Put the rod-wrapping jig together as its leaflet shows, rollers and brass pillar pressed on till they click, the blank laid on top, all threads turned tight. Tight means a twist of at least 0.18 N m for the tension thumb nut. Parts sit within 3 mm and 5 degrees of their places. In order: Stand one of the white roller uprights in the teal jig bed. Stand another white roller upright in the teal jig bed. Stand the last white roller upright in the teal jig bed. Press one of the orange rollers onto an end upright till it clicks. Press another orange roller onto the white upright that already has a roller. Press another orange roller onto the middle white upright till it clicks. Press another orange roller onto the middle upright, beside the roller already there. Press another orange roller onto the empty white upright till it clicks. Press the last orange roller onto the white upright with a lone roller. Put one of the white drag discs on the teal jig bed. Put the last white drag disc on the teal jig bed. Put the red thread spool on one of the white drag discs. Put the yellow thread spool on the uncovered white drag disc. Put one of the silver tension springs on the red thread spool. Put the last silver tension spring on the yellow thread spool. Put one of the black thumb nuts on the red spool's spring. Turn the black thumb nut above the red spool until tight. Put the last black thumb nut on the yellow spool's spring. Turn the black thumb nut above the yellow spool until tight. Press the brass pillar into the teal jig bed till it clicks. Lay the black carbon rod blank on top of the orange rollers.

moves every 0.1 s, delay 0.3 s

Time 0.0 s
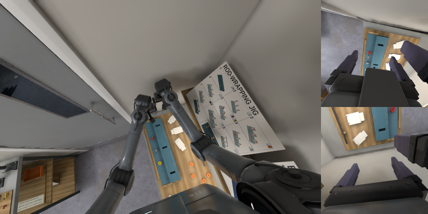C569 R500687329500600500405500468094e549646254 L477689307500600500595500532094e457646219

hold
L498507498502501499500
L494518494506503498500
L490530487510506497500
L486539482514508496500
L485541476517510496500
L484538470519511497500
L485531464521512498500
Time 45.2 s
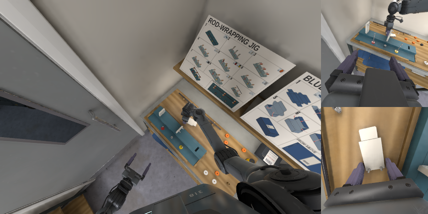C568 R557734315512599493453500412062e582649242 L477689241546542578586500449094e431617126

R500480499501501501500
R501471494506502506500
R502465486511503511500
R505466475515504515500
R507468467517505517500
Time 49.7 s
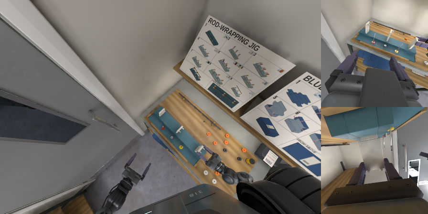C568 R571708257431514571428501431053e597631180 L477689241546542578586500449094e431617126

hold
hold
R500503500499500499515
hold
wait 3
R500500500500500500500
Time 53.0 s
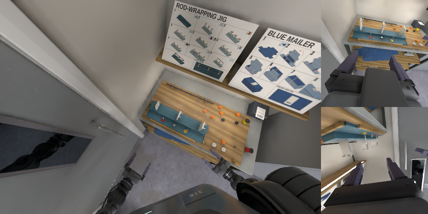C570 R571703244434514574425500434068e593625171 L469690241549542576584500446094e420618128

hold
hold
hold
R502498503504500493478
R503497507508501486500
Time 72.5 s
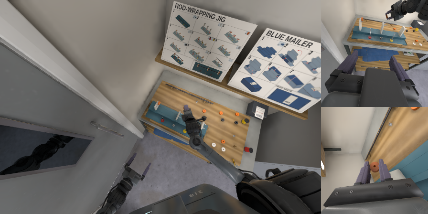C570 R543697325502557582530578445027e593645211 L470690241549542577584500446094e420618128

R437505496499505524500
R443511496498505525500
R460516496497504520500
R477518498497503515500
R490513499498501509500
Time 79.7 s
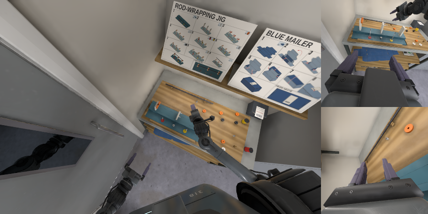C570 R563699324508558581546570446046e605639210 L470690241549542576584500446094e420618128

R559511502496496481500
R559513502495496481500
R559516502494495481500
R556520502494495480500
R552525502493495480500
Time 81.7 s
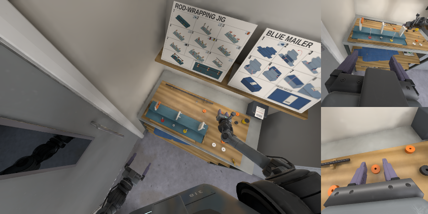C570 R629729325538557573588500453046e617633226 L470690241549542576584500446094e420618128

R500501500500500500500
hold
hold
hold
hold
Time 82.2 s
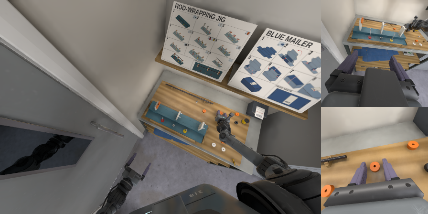C570 R629733325538558572588500453046e614635228 L470690241549542576584500446094e420618128

hold
R500494500
R501484500
R497474499502501504500
R490465498504503511500e522481481
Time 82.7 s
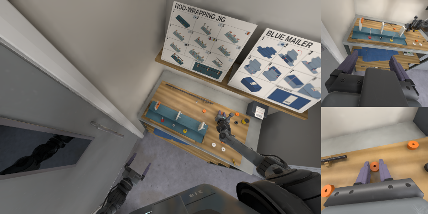C570 R629733325538557572588500453028e614635228 L470690241549542576584500446094e420618128

R479462495506505517500
R466463492508506521500
R456468490508506524500
R451473489507507525500
R449478489506507525500
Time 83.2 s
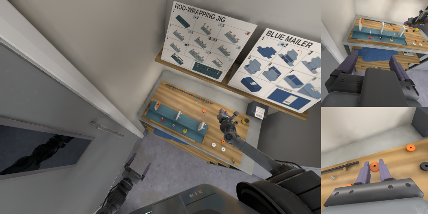C570 R626720325534559573586512450028e624627220 L470690241549542576584500446094e420618128

R447482489506507525500
R446485489505507526500
R445488488503507526500
R445491488502506525500
R446493488502506525500
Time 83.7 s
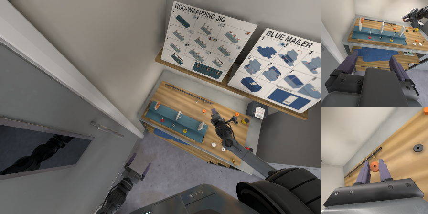C570 R597704319515559579560558445028e623625208 L470690241549542576584500446094e420618128

R446495488501507526500
R448498488499507526500
R451501489498506526500
R455505490498506526500
R464509492498505523500
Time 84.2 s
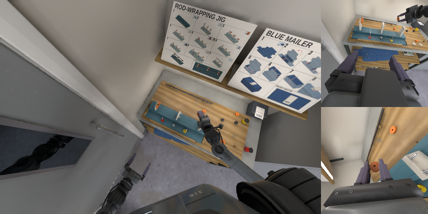C570 R567699313497558581517581443028e612632198 L470690241549542576584500446094e420618128

R476513494497504518500
R488511497498502512500
R495505499499501507500
R499502500
hold
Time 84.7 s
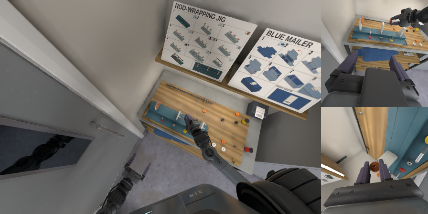C570 R545702309480555581474577441028e601637195 L470690241549542576584500446094e420618128

R500500500
hold
hold
R503506507
R505512513
R505512515
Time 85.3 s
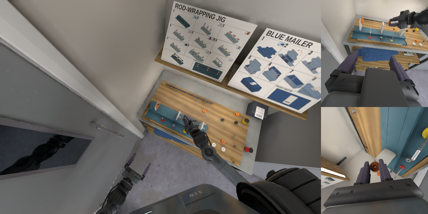C570 R544704308478555581469574441028e600637195 L470690241549542576584500446094e420618128

R503510512
R500506508
R497503505
R495501503
R494500503
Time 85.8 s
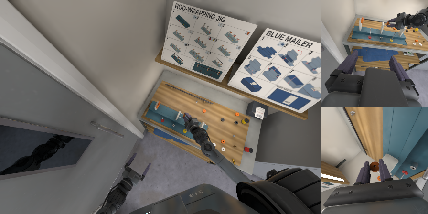C570 R546709314478555581469575441028e599639200 L470690241549542576584500446094e420618128

R495500503
R496500503
R496500502
R495500501
R494499502
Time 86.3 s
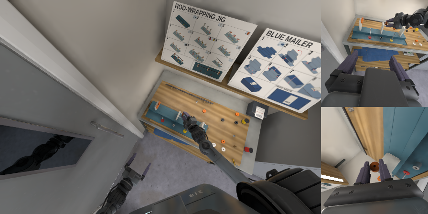C570 R543710316478555581469574441028e597641202 L470690241549542576584500446094e420618128

R493499504
R495500503
R498500501
hold
hold
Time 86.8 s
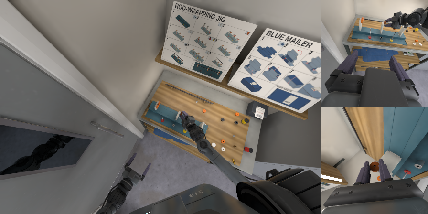C570 R540710318478555581469574441028e595642203 L470690241549542576584500446094e420618128

R496499502499500498500
R491498504498500496500
R488497506498500497500
R484496508499499499500
R480495510500499500500
R478494512
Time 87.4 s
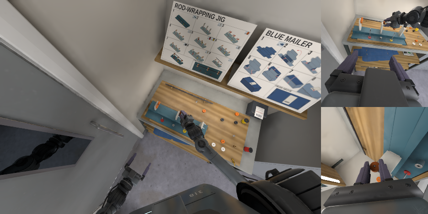C570 R539709319480557580471574440028e593643204 L470690241549542576584500446094e420618128

R478494511502498502500
R480494510
R487496507503497505500
R493498503504497506500
R499499500504498505500
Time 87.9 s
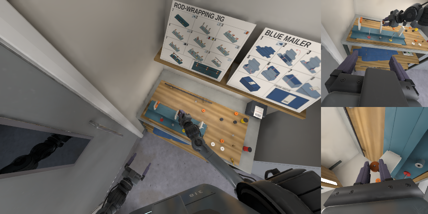C570 R537709320485561578474573437028e589645206 L471690241549542576584500446094e420618128

R504500498503499505500
R506501497502499504500
R507501496502499503500e505496494
R506501497
hold
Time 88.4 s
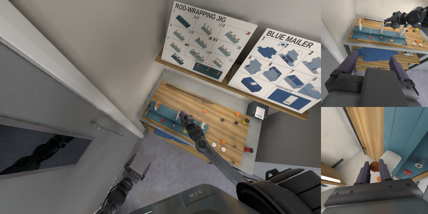C570 R540710318479556580470574440027e594643204 L470690241549542576584500446094e420618128

hold
R504501499499500498510
R504501499499500498506
hold
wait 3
R500499498
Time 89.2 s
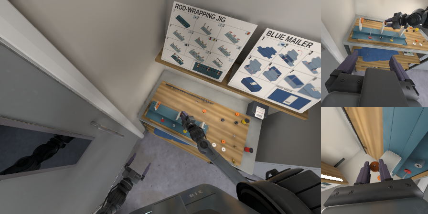C570 R540710318477554581468574441027e595642202 L470690241549542576584500446094e420618128

R505495492
R511490485500500500512
R513486480500500499500
R513483478500500497500
R514485472501499489500
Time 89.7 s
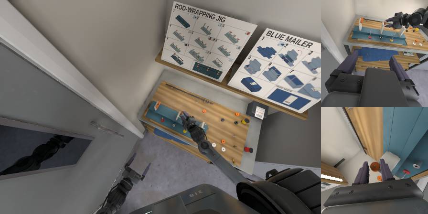C570 R542709316478555581469574441033e596641201 L470690241549542576584500446094e420618128

R518488467502498480500
R528492466501497474500
R540496468500497472500
R548498471499497471500
R552501472498496471500
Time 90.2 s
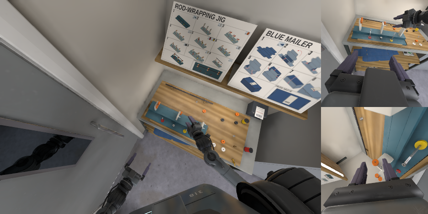C570 R550701301486557581483579441045e603633189 L470690241549542576584500446094e420618128

R554504474496496472500
R557506476495496472500
R557508477494496472500
R557511478492497472500
R555514480491497473500
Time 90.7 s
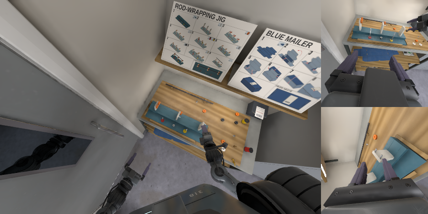C570 R576700284513562578530572438045e610622179 L470690241549542576584500446094e420618128

R554517481490496473500
R550523483488496474500
R544529486487497476500
R529530491489498480500
R515527495492499486500
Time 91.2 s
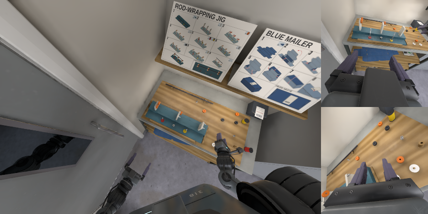C570 R607707271539560569565535433045e614617178 L470690241549542576584500446094e420618128

R505517498495500493500
hold
hold
hold
R500511500
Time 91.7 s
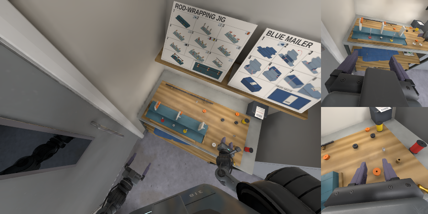C570 R621721266555557561573501432045e609625184 L470690241549542576584500446094e420618128

R501522501
R500523501
R499519501
R500515500
R500512500500500500471
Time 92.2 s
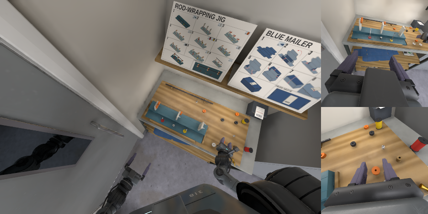C570 R621726266556557560573500432045e607628185 L470690241549542576584500446094e420618128

R500506500
R499502500
hold
R500500500
hold
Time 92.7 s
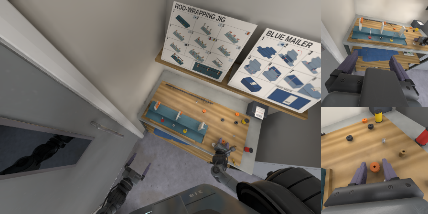C570 R621733267556557560573500432045e603632188 L470690241549542576584500446094e420618128

R500498500
R500488500
R499477500501500502500
R491466503505501508500
R481459508510502515500
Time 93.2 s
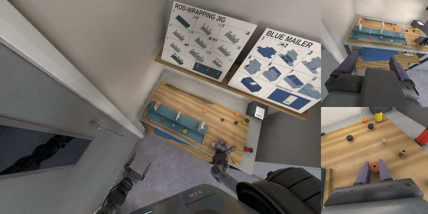C570 R621733267556557560573500432027e603632188 L470690241549542576584500446094e420618128

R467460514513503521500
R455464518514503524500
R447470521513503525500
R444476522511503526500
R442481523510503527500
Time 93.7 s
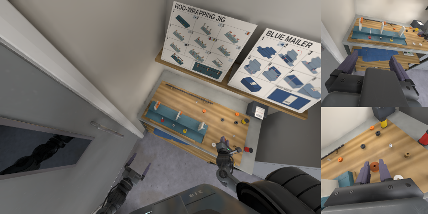C570 R612715270545560566569524431027e611621181 L470691241549542576584500446094e420618128

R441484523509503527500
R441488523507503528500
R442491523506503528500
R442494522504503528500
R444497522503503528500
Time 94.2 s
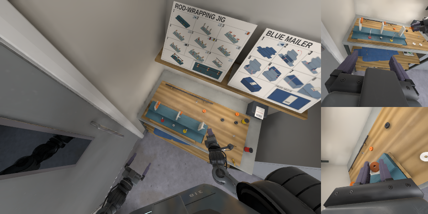C570 R585703282523560576544564437028e608622179 L470690241549542577584500446094e420618128

R448502521502503528500
R453507518500502528500
R466511512499501524500
R480513507499501518500
R491510503499500511500
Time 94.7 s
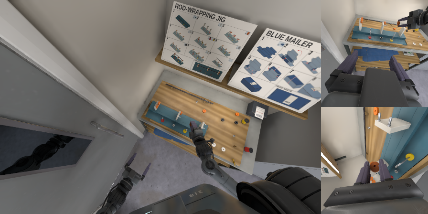C570 R551699296494556582495582443027e599632185 L470690241549542577584500446094e420618128

R496504502499500505500
hold
hold
hold
hold
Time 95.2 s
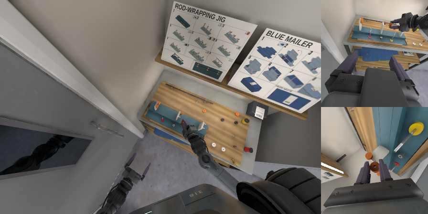C570 R540704301479553582470576443027e597636189 L470690241549542576584500446094e420618128

hold
R501501500
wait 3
R503505507
R506511514
R505511515
